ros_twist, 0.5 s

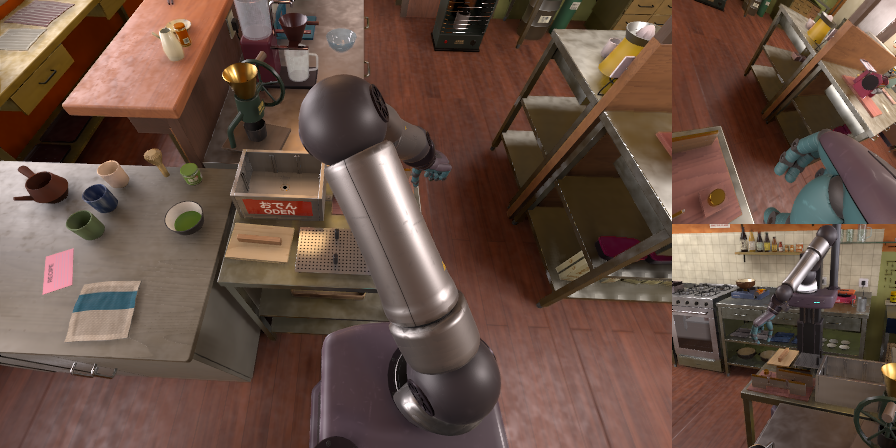R 583 -87 170, 0 0 -100, 58 -82 0, 35, tips 15 22 124, 24 72 125, 6 72 125, -10 40 66, -22 39 60. Camera 12 155 851, 53 0 -85, 1 -100 0

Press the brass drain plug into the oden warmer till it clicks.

twist: {linear: {x: 0.040, y: 0.028, z: -0.113}, angular: {x: 0.00, y: 0.00, z: -0.13}}
gripper: {position: 0.035}
thumb: {thumb_x: 0.000, thumb_y: 0.000, thumb_z: 0.000}
index: {index_x: 0.000, index_y: 0.000, index_z: 0.000}
middle: {middle_x: 0.000, middle_y: 0.000, middle_z: 0.000}
ring: {ring_x: 0.000, ring_y: 0.000, ring_z: 0.000}
little: {little_x: 0.000, little_y: 0.000, little_z: 0.000}
